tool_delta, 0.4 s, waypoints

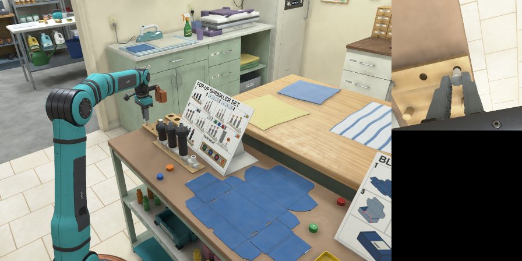R -297 726 1447, 0 100 0, -61 0 79, 16. Base. Camera 793, -2 49 87, 100 4 0

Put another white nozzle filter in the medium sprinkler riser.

R502473409500500500495 B500500500
